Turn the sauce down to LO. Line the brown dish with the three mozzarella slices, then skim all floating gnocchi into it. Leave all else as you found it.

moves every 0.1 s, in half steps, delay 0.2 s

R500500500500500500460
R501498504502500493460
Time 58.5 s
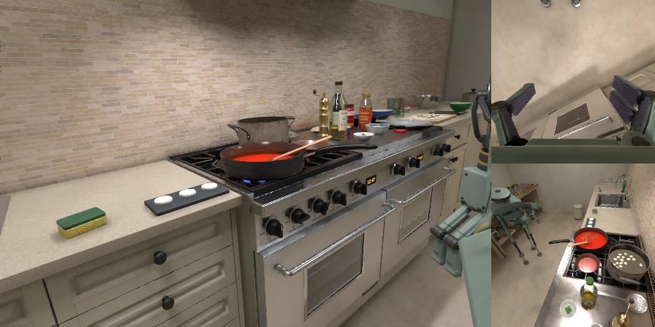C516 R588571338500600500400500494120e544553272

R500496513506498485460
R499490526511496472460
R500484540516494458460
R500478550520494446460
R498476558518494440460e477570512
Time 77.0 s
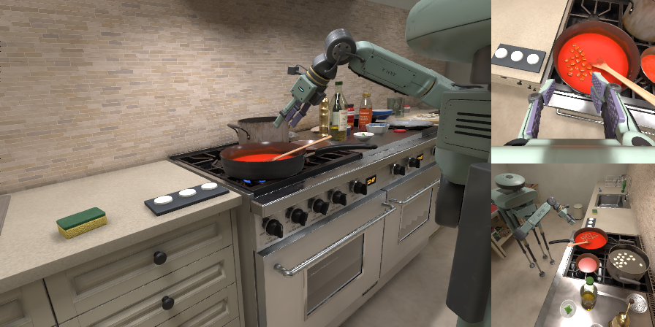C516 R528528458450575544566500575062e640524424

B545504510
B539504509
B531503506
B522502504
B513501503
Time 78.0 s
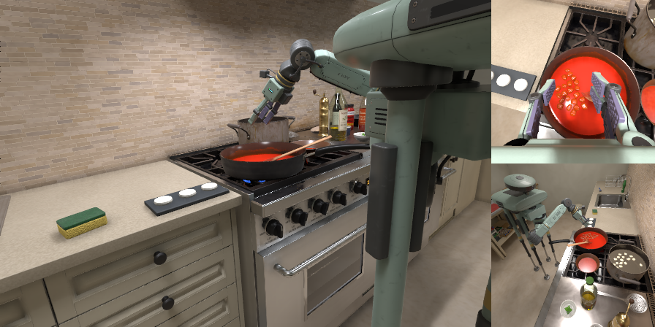C516 R511528483448575542562500578062e623524457

hold
R491506494499498496500
R479514485499494488500
R460528473499488478500
R446540460497484470500
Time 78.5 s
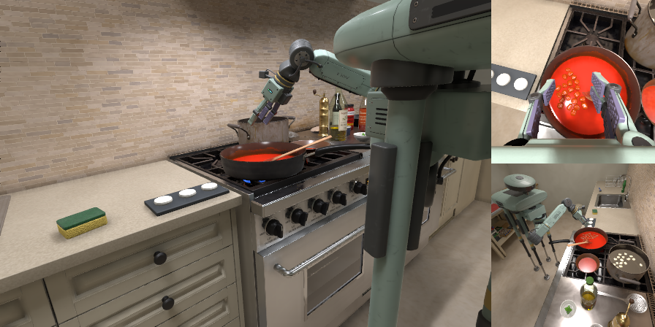C516 R510529482450576541562499579062e622524457

R430550450495482464500e398458523
R421556444492482459500e369482535
R415562439487482460500e353494534
R415564439481484461500e358496520
R422562441478488467500e369498508
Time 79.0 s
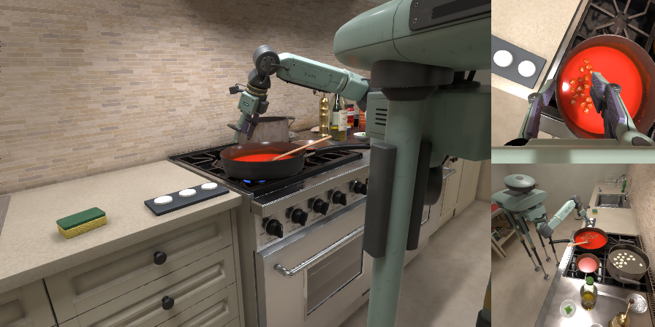C516 R493541470470590531547486587062e601516463

R422560441473490470500
R425558446471492474500
R435550453475492479500e403514490
R456534468483496487500e437506489
R477518482490498493500
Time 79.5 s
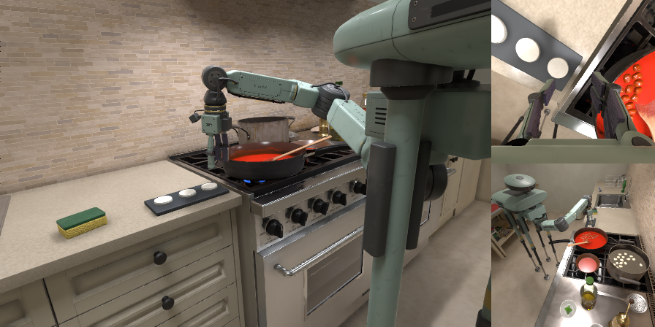C516 R473557455495600507535495594062e566517465

R488510491
R494504495497498500500
hold
R500500500
hold
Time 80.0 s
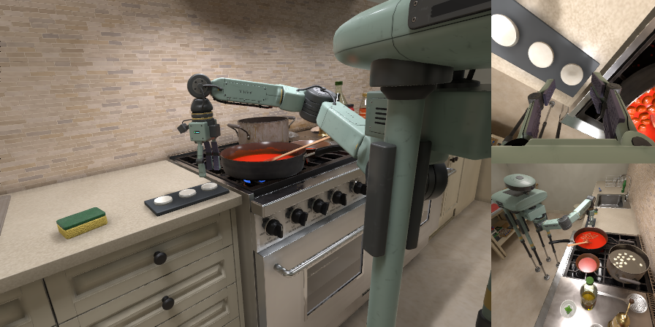C516 R468560451500600500533500595062e556519463

hold
R500510500
R499522498
R497538500
R497546500
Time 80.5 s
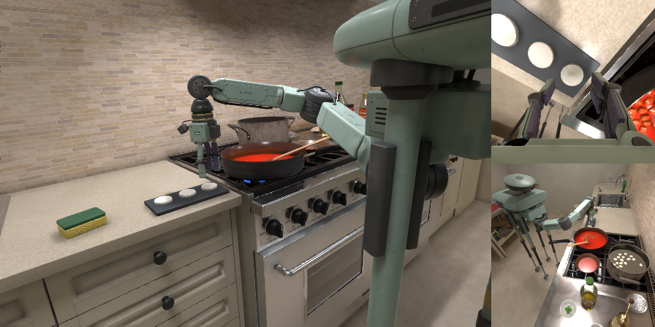C516 R468562451500600500532500595062e556519464

R497542500
R500532500
R500518500
R500510500500500500483
hold
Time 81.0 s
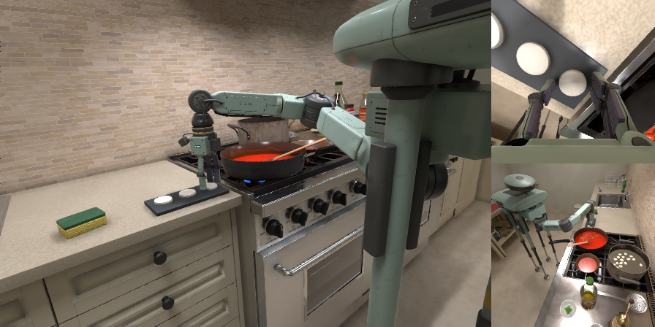C516 R468572451500600500532500595062e556524465

hold
hold
hold
hold
hold
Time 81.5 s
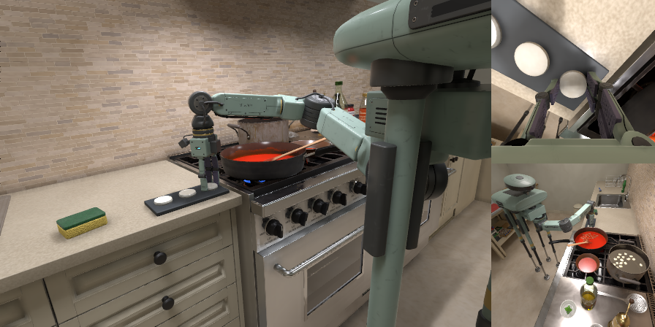C516 R467572451500600500532500595047e556524465

R500492500
R501480502
R508458507500498500500
R517440517500494500500
R534426532501486502500
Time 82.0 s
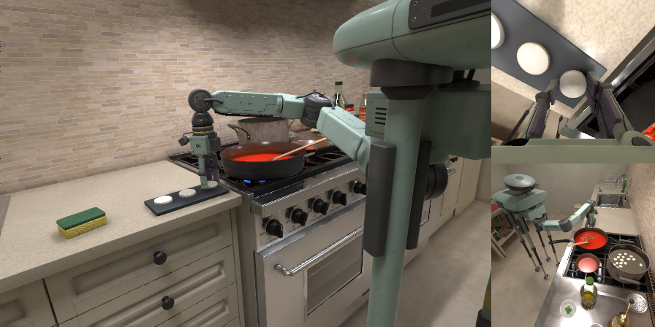C516 R468569451500600500532500595046e556523465

R549418549503480500500
R563430565502476499500
R570448578502476499500
R575472591502476499500
R578488602502476499500
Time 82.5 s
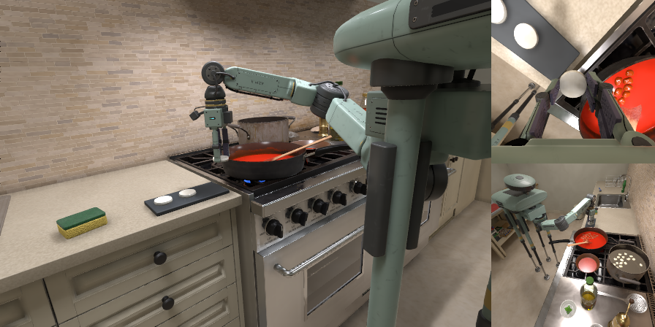C516 R479551463499600501517499598046e564516465

R579498606500476497500
R576500603502476499500
R576502603502476499500
R578502602502476499500e546494495
R580502598502476499500e542492493
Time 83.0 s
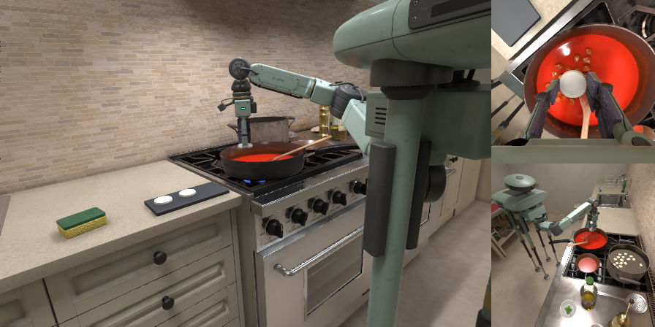C516 R499549489499600502496498600046e580519467

R589498596502476499500
R596500586499474498500
R600500578497474500500
R606500573498474501500
R609500573498474501500
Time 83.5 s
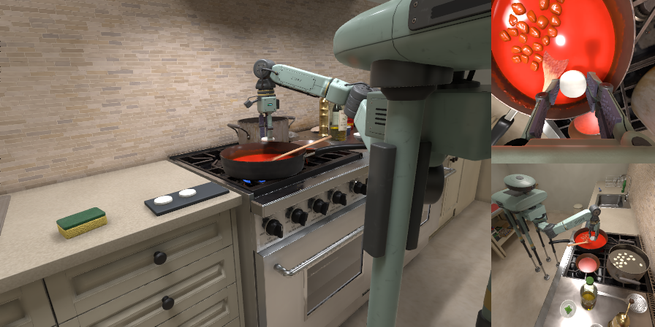C516 R522549513500600501474499597046e591519466

R609500573499472498500
R605502571499472498500
R608504572497472500500
R602510571497474500500
R591526569496474498500
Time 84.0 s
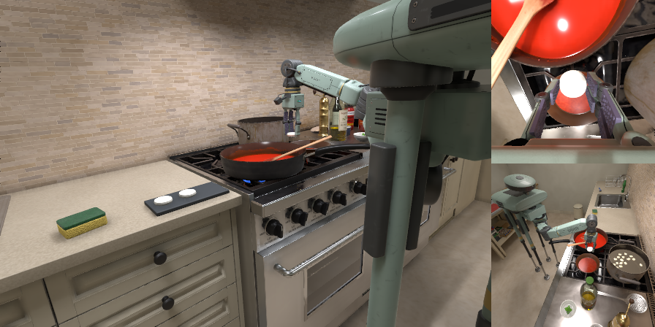C516 R550549532499600498452501588046e599521465

R571536559496478498500
R549534543498482497500
R527524527499488498500
R511514514
R504508509502498499500
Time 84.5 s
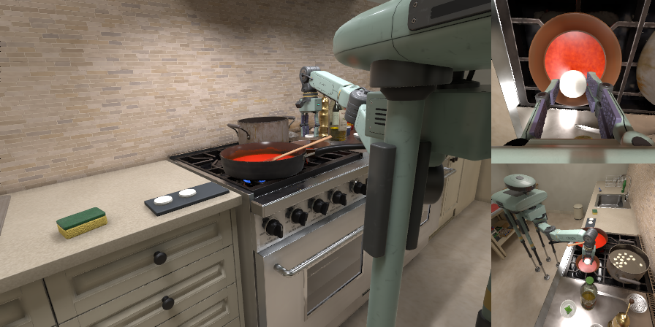C516 R570556547500600494436505577046e592523468

hold
hold
hold
hold
R500508500
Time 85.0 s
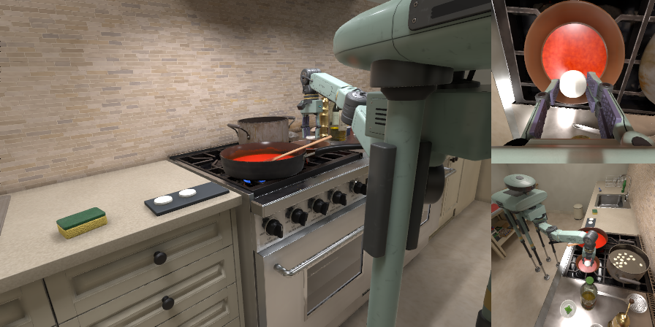C516 R571557548500600494435505576046e589524468

R502520499503500500500
R503538500506500501500
R503548500507500500500
R502550499507500500500
R502544499506500501500
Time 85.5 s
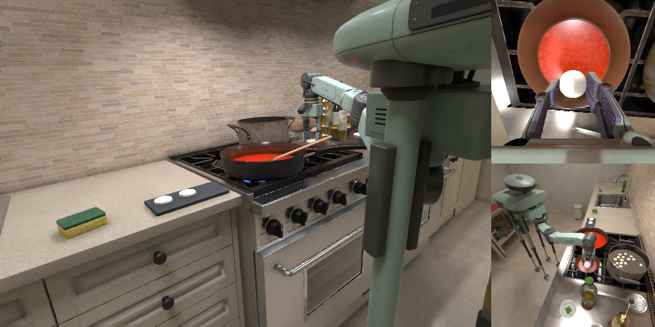C516 R571562548500600497435503576046e595527468

R502530499
R500518500
R498508501
R500504500500500500509
R500500500
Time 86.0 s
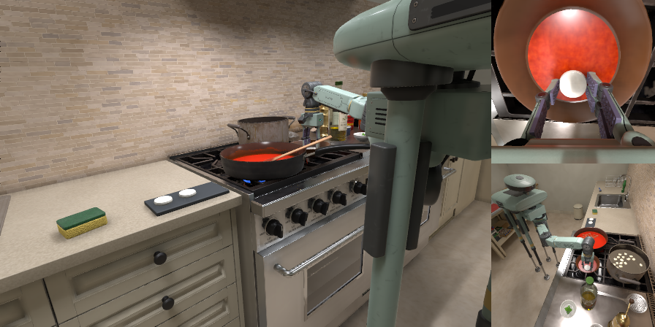C516 R571571548500600500435500576046e604532467

hold
hold
hold
R500492500
R500480500
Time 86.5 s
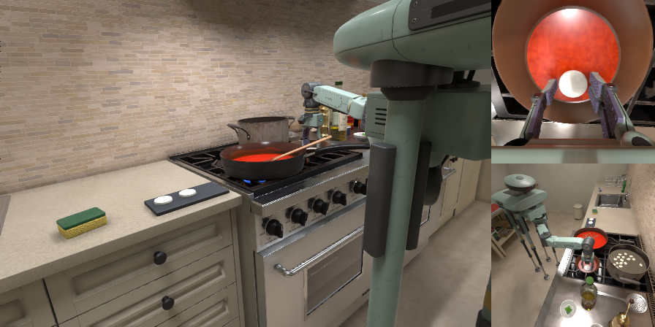C516 R571571548500600500435500576055e604532467

R499460498
R494444495503504500500
R481430484507512502500
R466426471510520503507
R445432453511524502500
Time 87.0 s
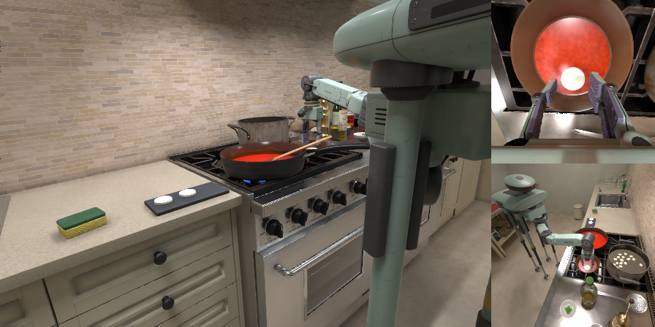C516 R570562548500600501436499577055e602528467

R428448439510526503500
R413474430505524504500
R405492426501522504500
R400500422499520506500
R399500421499518506500e486502505
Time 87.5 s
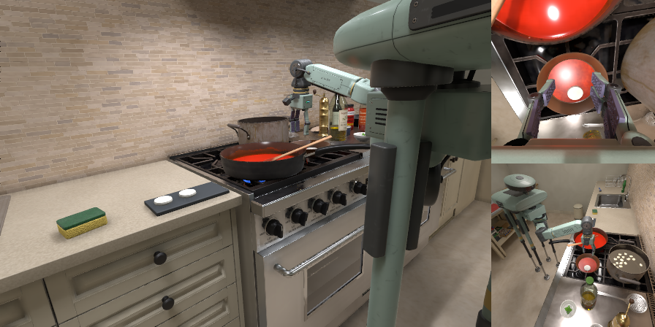C516 R553549533499600510454491588062e608521463

R398500419499518506500
R399502421499518506500
R402502421498518507500
R400500419498518507500
R402500418499520506500
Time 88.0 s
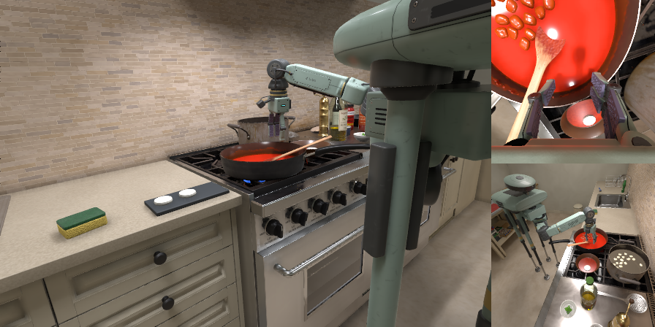C516 R527549513496599511470489595062e604520464

R403500415499522506500
R406500413496524505500
R412500411495524504500
R412500408495524504500
R413500405494526505500
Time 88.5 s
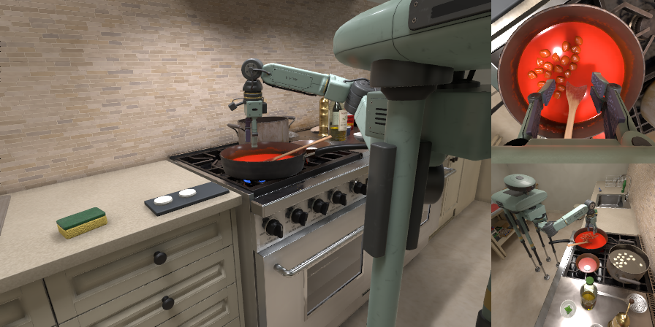C516 R502549491494599510489489599062e591516465

R414500407492526503500
R414500407492526503500
R414502407494526502500
R416508410494524502500
R417520415494522499500
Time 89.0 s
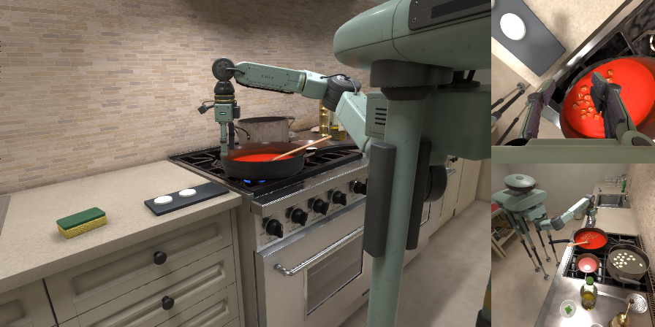C516 R480549467494600506512494599062e573511463

R421530424493518498500
R425540429494516495500
R434542437494512495500
R451532454495508496500
R471520474496506498500
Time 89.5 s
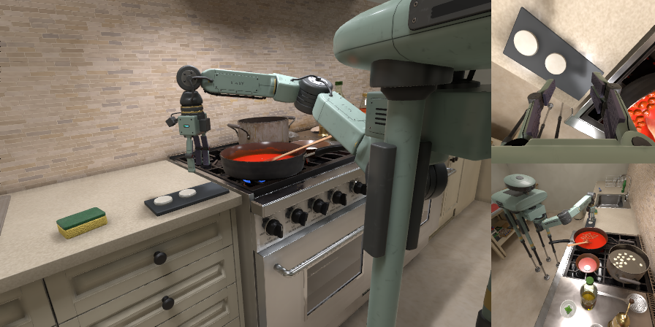C516 R459556446498600502529499596062e551511458

R486510488
R492506493
hold
hold
hold
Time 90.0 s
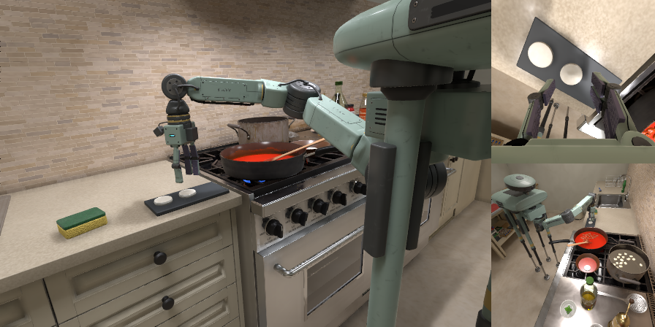C516 R453560440500600500533500594062e541513455

R499510498
R499522498
R496540498
R495548496
R495544496
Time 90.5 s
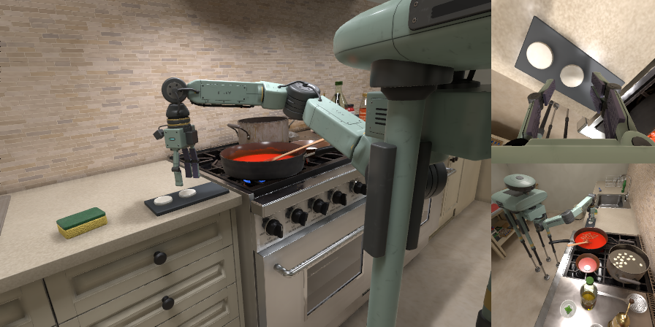C516 R453563440500600500533500594062e541514456

R497532500
R500518500
R500510500500500500483
hold
R500502500
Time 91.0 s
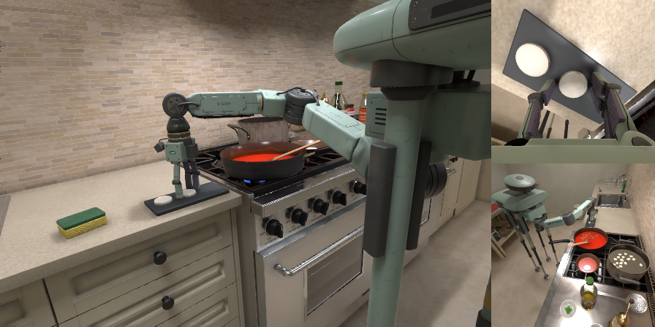C516 R452572440500600500533500594062e541518457

R500500500
hold
hold
hold
R500492500
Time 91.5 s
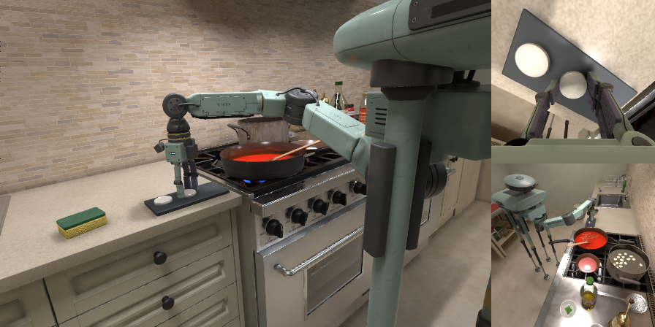C516 R452572440500600500533500595047e541518457

R501482502
R506462505
R516446515501500502500
R531428532504500505500
R544422549504500509500e558472512
